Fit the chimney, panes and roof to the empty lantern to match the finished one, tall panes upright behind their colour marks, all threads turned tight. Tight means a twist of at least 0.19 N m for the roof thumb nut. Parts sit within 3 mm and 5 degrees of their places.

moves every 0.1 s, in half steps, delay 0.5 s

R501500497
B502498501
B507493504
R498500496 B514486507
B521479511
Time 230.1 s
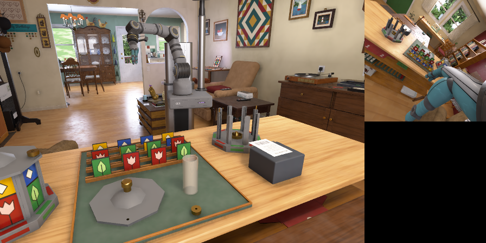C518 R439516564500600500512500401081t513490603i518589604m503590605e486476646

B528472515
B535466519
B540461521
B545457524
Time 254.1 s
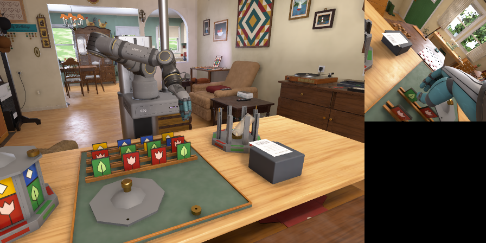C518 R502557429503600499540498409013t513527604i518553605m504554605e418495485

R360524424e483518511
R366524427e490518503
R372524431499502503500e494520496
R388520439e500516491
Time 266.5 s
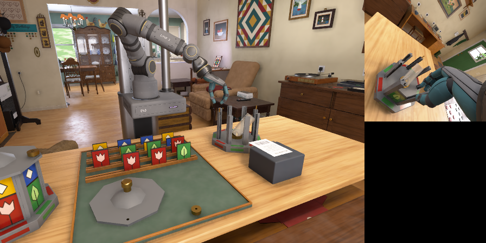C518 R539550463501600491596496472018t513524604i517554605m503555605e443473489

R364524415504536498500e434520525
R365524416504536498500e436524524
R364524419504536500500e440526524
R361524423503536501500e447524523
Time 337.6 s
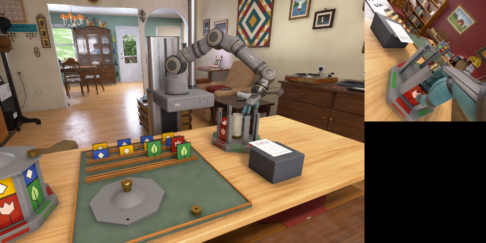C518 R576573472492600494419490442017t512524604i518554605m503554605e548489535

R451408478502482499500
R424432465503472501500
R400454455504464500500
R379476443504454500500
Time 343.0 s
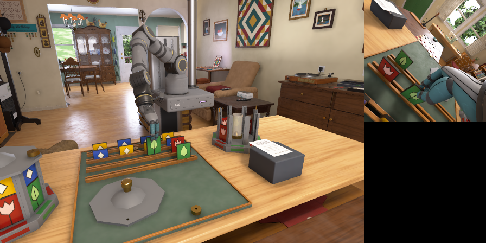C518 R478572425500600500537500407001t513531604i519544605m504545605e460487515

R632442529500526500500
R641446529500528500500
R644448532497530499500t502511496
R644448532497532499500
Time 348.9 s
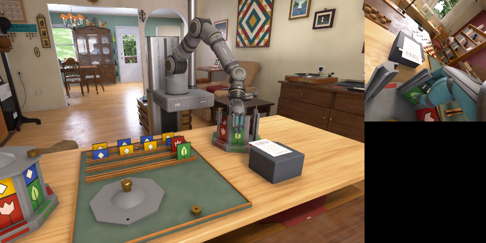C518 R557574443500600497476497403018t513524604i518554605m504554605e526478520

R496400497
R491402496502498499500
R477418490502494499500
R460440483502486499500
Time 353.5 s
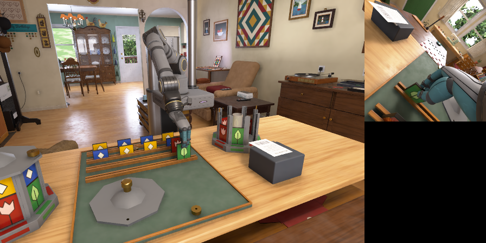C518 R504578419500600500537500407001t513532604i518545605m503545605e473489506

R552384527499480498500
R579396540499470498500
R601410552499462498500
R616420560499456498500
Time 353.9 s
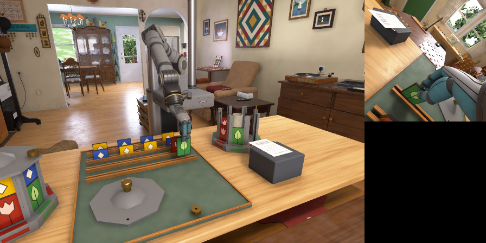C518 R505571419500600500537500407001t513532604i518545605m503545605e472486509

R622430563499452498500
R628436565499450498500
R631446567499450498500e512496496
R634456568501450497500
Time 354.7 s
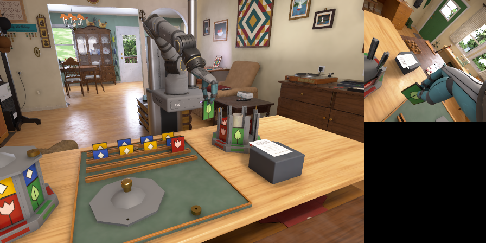C518 R529542432501600499564498424001t513532604i518545605m503545605e474475518

R627498563499452498500
R610500556499458498500
R592500547497466499500
R568508537499474498500
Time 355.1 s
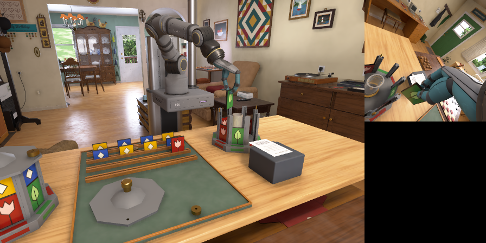C518 R549536443502600499583498444001t513532604i518545605m503545605e477476515

R547514525499482498500
R525522514
R513524507
R504518503500498500500
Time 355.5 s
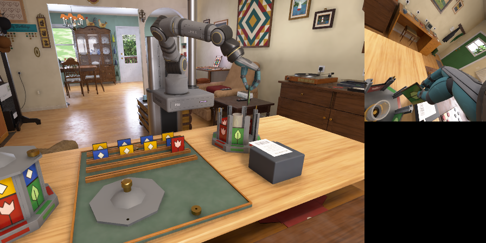C518 R569535453503600499594497467001t513532604i518545605m503545605e484479510

hold
R500504500
hold
hold
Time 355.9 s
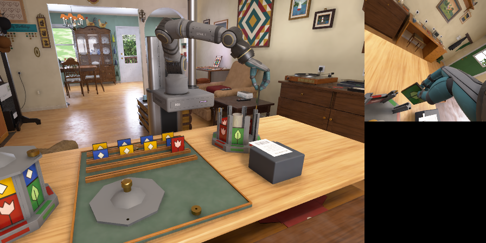C518 R578537458503600499598496479000t513532604i518545605m503545605e488481507

hold
R500508500498500501500
R500518500499502503500e502508495
R500524500
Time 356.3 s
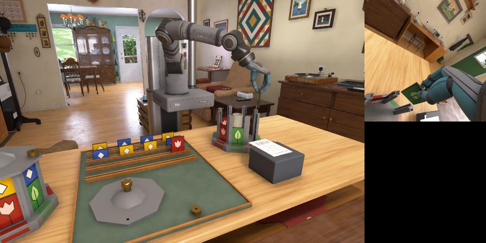C518 R579540459503600499598496480000t513532604i518545605m503545605e488482507

R499526498
R499520498
R499518498
R499516498
R500514500
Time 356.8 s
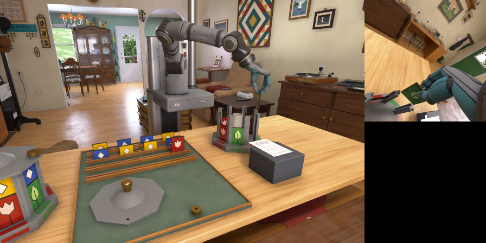C518 R579541459503600499598497479000t513532604i518545605m503545605e489482507

hold
R500504500
hold
hold
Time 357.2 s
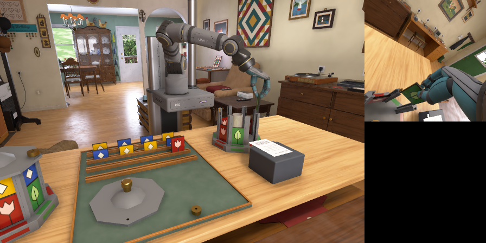C518 R579545458502600498598498479000t513532604i518545605m503545605e489484506

hold
R498506501
R498514501
R498532501
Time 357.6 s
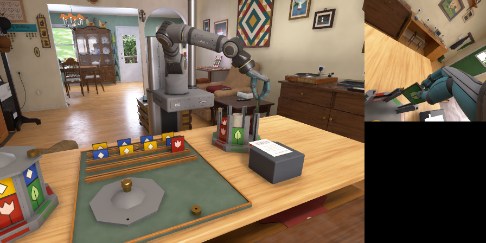C518 R579546458502600499598498479000t513532604i518545605m503545605e489484505

R499548498
R499568498
R499584498
R500592500
R498594501
R498582501
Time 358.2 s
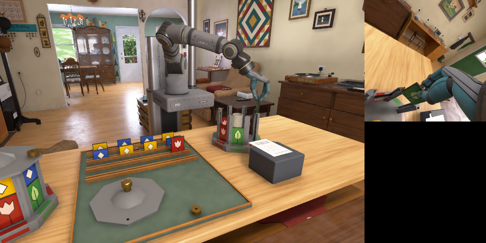C518 R579548458502600498598497479000t513532604i518545605m503545605e489485505

R498570501t501508498i499494498m500497499
R500550500t500503499i500498499m500499499
R500534500t500499500i500501500m500501500
R500520500t500499500i500501500
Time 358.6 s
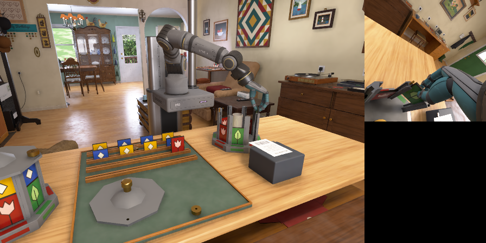C518 R579560458502600499598498479001t513532604i518545605m503545605e490489502

Rt500498500i500502500m500502500
Rt500498500i500502500m500503500
Rt500494500i500507500m500507500
Ri500507500m500507500
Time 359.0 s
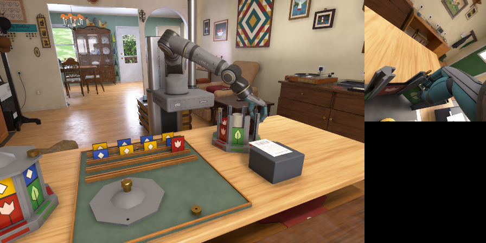C518 R579571458502600499598498479001t512531604i518545605m503546605e491493500

Rt500496500i500506500
hold
hold
R498490501
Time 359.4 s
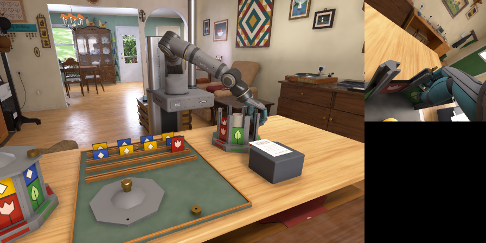C518 R579574458502600498598498479006t512529604i518547605m503548605e492495499

R498480501
R500458500
R499438498
R495414498
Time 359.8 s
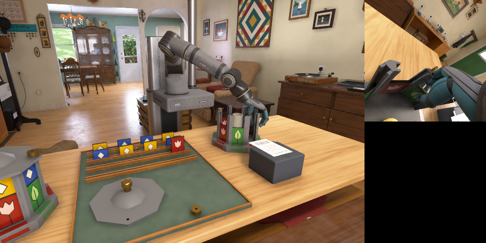C518 R579574458502600499598498479017t512524604i518554605m503555605e492495499

R487398496500504500500
R469398491500510500500
R450408485500518500500e463452537
R423432477500526500500
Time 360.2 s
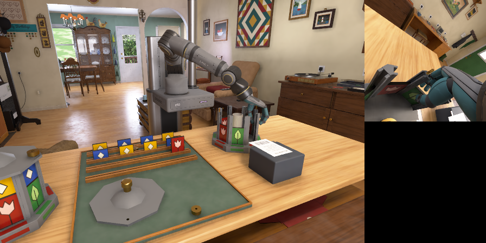C518 R579571458502600498598498479018t512524604i518554605m503555605e491493500

R397456470503536501500
R374476461503544501500
R359490458503548501500
R351502455503552501500
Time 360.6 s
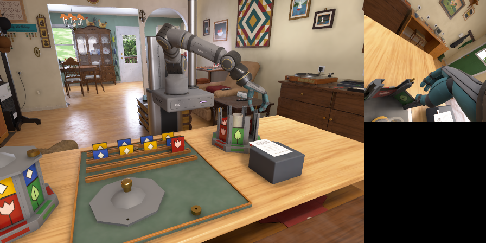C518 R577556458502600498597497476018t512524604i518554605m503555605e489487504

R348510454501552502500
R348520454501554502500
R349530456501552502500
R352542457503552501500
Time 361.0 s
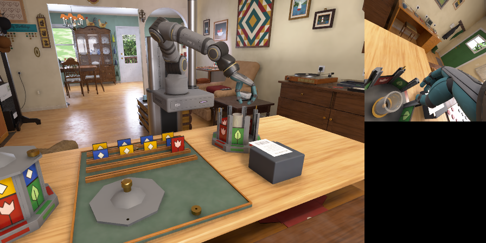C518 R562549453502600499591498458018t512524604i518554605m503555605e481480510

R355550458503550501500
R359556458501550502500
R367556460501546502500
R381552465501542502500
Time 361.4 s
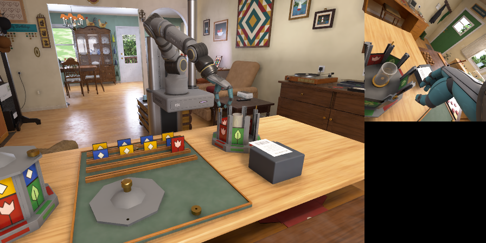C518 R539551446501600499576498435018t512524604i518554605m503555605e474475518

R399548469501536502500
R424546478501526502500
R447546484499518503500
R470544490
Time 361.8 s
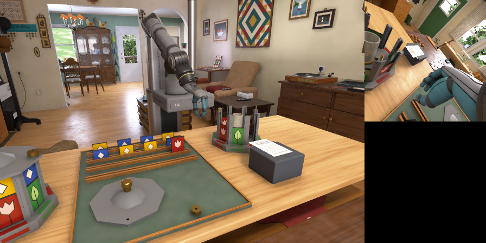C518 R517558439501600500556499417018t512524604i518554605m503555605e470474521

R487536496
R495524498500502500500
hold
hold
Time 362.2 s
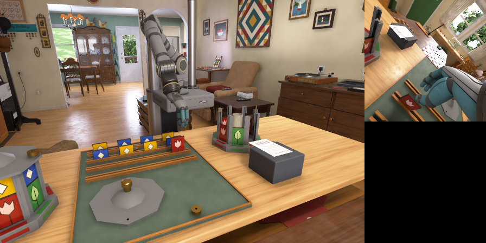C518 R501566434500600501540500408018t512524604i518554605m503555605e469475520

hold
hold
R502506499
R502512499t500502500i500497500m500498500
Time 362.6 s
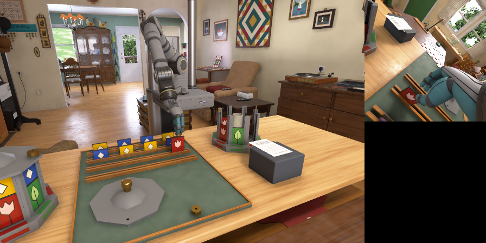C518 R499571433500600500537500407018t512524604i518554605m503555605e470478517

R502524499t500504500i500495500m500496500
R500532500i500495500m500496500
R500534500t500504500i500495500m500495500
R500528500t500504500i500495500m500495500
Ri500494500m500495500
R500510500t500504500i500494500m500495500
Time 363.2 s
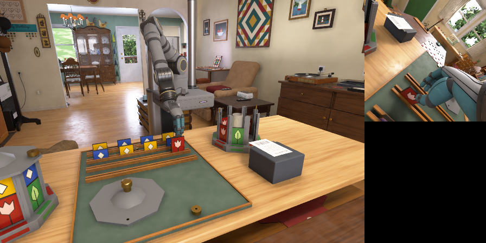C518 R499572433500600500537500407017t512524604i518554605m503554605e470478517

Rt500504500m500495500
Rt500502500i499497499m501500500
Rt501507498i499495498m501500499
Rt502512495i499493496m500498498
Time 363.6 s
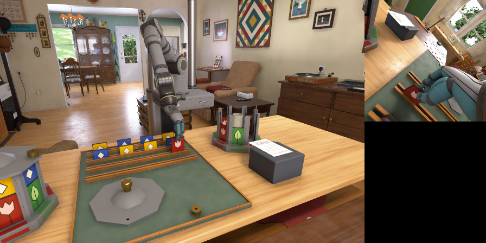C518 R499577433500600500537500407007t512529604i518548606m503549605e470480515

Rt502514495i499493497m500497498
Rt502513495i499494497
R500498500i499494497
R500492500t502512496i500494497
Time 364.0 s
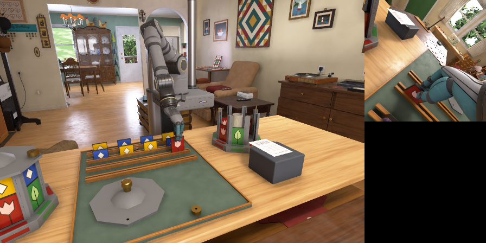C518 R499578433500600500537500407002t512530605i518544606m503545606e470481514

R500480500
R499458498
R502436499
R507410501e493464539
R520392503
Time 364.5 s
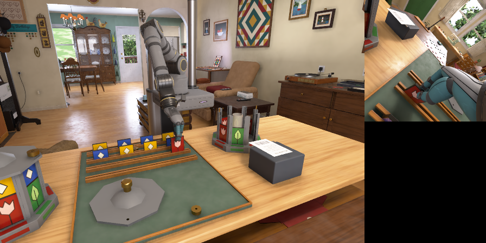C518 R499578433500600500537500407001t512530604i517543605m504544604e470481514

R539384507497498499500
R565386512497494499500
R596398516497492499500
R620410519500490500500
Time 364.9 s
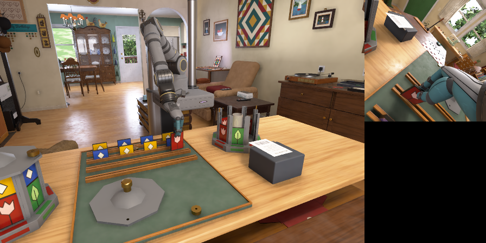C518 R499572433500600500537500407001t512530604i518542605m504545604e470478516

R634420521500490500500
R642426522499488498500
R645436524499488498500
R651446526499488498500
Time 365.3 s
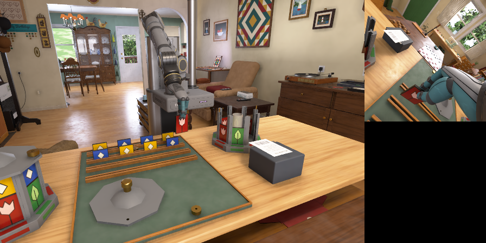C518 R505555434500600499538499408001t512530604i518542605m504545604e471472523

R653458527497488499500
R655470526497488499500e558502486
R650482524497488499500
R640490523497488499500
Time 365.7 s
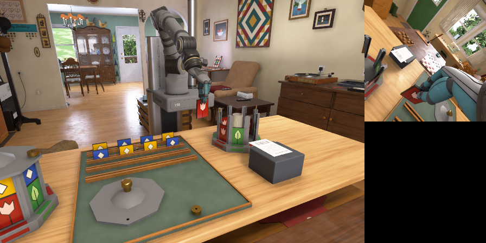C518 R525542438500600499543499410001t512530604i518542605m504545604e480466526

R620496519497490499500i499496498
R599502517499492498500
R569516512499494498500
R544530507
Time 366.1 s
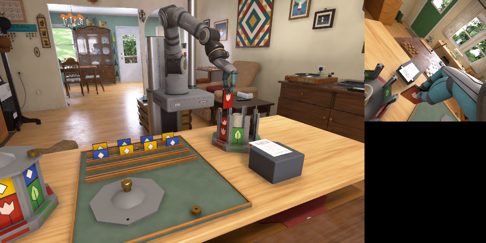C518 R549536442501600498549498413001t512530604i518542605m504545604e490464526

R524534503
R510534502
R503522501
hold
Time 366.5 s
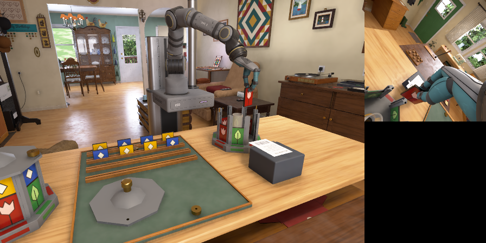C518 R567536445501600497553497416001t512530604i517542605m504545604e498466523

hold
hold
hold
R499502498502508499500
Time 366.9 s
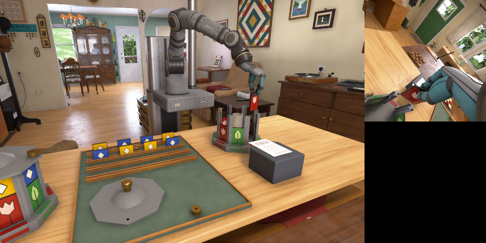C518 R571541446501600497554496416001t512530604i517542605m504545604e502468521

R501506497504514500500
R501508497506522499500
R503508496506524499500t503513495i500496498
R501510497
R501510497
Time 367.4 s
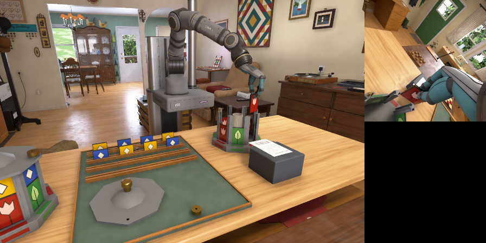C518 R571542446502600497555496416001t512530604i517542605m504545604e502468520

R499512498
R497512499
R497512499
R500512500
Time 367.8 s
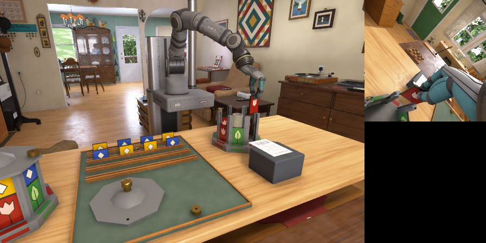C518 R572543446502600499545499411001t512530604i518542605m504545604e504469520

R500508500
hold
hold
hold
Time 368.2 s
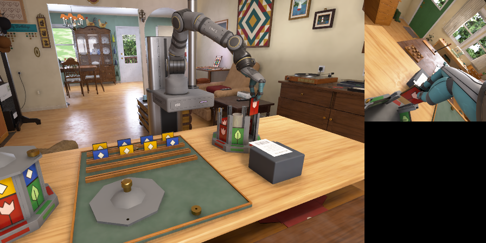C518 R572545446502600500543499410001t512530604i518542605m504545604e506469520

R497506499
R497516499
R500532500
R500548500
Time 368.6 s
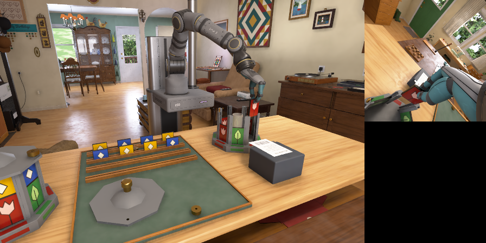C518 R572546446502600500543499410001t512530604i518542605m504545604e506469520

R500568500
R499584498
R497592499
R498594501
R500582500e534528483
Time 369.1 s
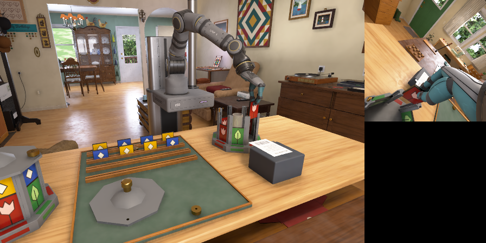C518 R572549446502600500543499410001t512530604i518542605m504545604e507470520

R500568500t503510497i500497499m500498499e530526484
R499550498t501503499i500499500m500499500
R499536498t500499500i500501500m500501500
Rt500499500
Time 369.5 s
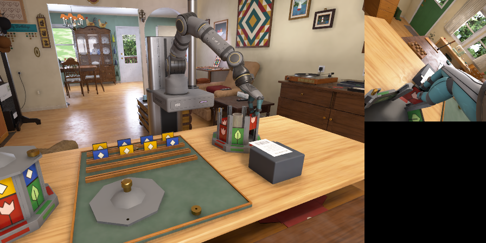C518 R572561446502600500543499410001t512530604i518542605m504545604e511473517

Rt500498500i500502501m500502500
Rt500498500i500504501m500503500
R498502501t500495500i500509501m500506500
Rt501494500i499511499m500507500
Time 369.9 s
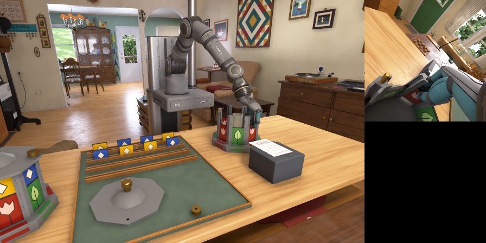C518 R572572446502600500543499410002t512529604i518543606m504545605e515477515

Rt501496500i500512500
Rt501500500
Ri501505500m500502501
R497490499i500501500
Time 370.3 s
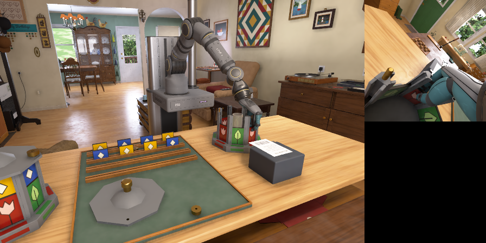C518 R572574446502600500543499410006t511526604i518543606m504548605e517478514

R497480499t500501500
R497460499
R498442501
R496418500
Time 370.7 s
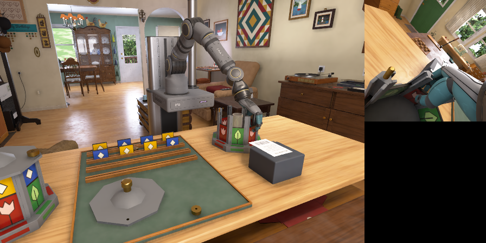C518 R572574446502600500543499410019t512522604i518554606m504554605e517478514

R489402501
R473398500
R454408501500502500500
R425430503
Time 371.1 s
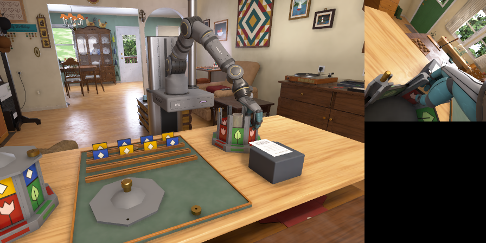C518 R572571446502600500543499410019t512524604i517555606m504555605e516477515

R401452504501504502500
R376474503
R361492504
R352510504501504502500
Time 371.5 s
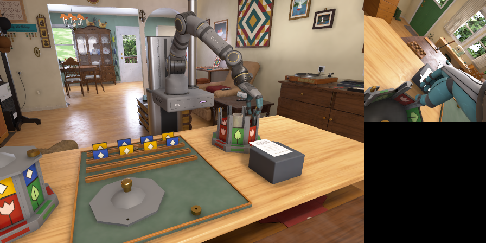C518 R570557446502600500543499410018t512524604i517555606m504555605e509472517

R349522503
R350536505501504502500
R352548504
R356560504501504502500
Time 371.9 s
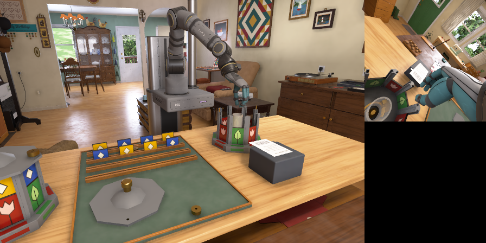C518 R555549446501600500541499409018t512524604i517555606m504555605e500466523

R361568504
R367572503501504502500
R372572505
R386564505500504500500
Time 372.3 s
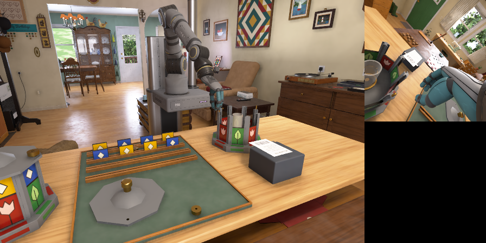C518 R532553446501600500540499408018t512524604i517555606m504555605e490463528

R401558504
R427554502
R451552501
R473546500
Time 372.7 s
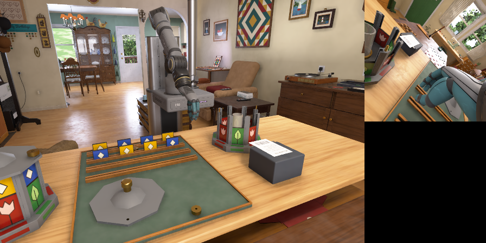C518 R511563447500600500538500408018t512524604i517555606m504555605e478466527

R487536500
R496522500
hold
hold
